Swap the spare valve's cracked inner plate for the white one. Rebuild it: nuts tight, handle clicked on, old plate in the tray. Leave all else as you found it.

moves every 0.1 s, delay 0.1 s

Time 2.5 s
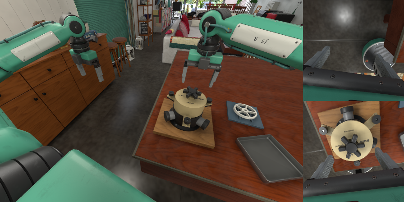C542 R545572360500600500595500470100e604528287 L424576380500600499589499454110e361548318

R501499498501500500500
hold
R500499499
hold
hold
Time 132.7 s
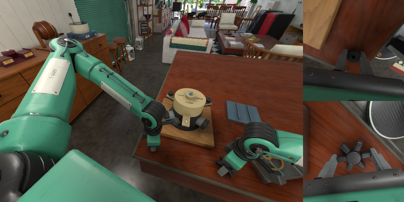C542 R573631298500600500417500444079e646558243 L498628320500600500506500400029e421539360

R503477497500477500500 L507457502500462500500e498472492
R506480495500460499500 L512456504500457500500
R509483493500452499500e505489487 L518458505500456500500
R511484492500451500500e505492484 L523461507499456500500
R512485492500451500500e505495483 L528465509499456500500
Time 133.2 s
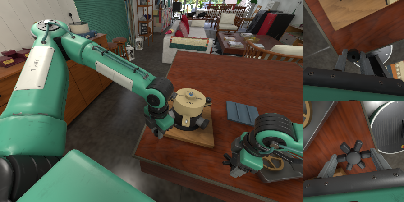C542 R576620296501600500457500410079e648552239 L504606323500600501569500428029e421526356

R512486492500451500500e505494482 L532468510500456500500
R512486491500451500500 L535473511500456500500e529477494
R512486491500451499500 L537476512500456500500e533477493
R513486491500451499500 L536482512500458500500
R513487491500451499500 L533488511500462499500
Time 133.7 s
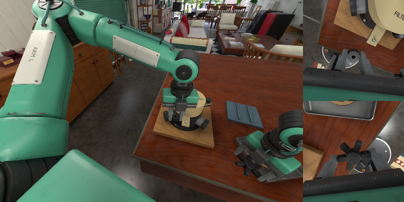C542 R582612292500600501547501411079e651548229 L522589329499600500600501504029e435512352

R512486492500452500500 L527493509501470499500
R510488492500456499500 L520498507501478500500
R506492495500473499500 L510500503500488500500
L502500501500496499500
hold
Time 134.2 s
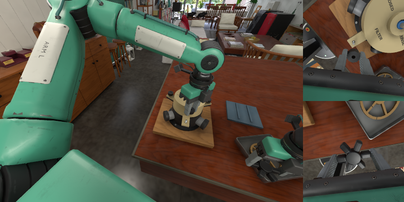C542 R588607289500600501595500470079e652549220 L535586333499600500586501551029e447508350

R498499500500500500500
hold
L499502499
R499499499 L497515500e503504502
L495528502
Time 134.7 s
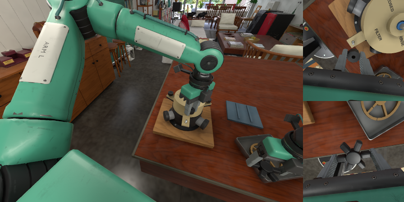C542 R589607289500600500596500471079e652549220 L535587333500600500586500552029e446508350

L496528502
L498523500
L499518499
L499514499
L499507499
